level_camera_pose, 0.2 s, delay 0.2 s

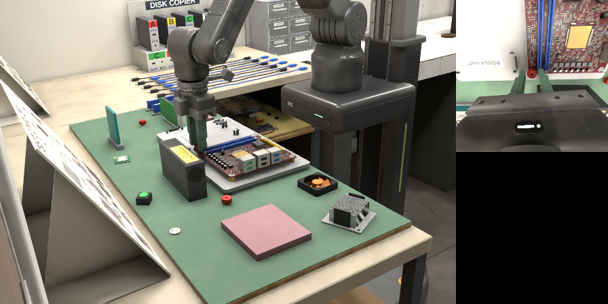R -94 420 1009, 0 100 1, 55 1 -84, 27. Base. Camera 483, -2 41 91, 100 6 0
R476605502500600501555501416027 B500500500

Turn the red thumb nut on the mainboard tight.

R476605502501600500555500416000
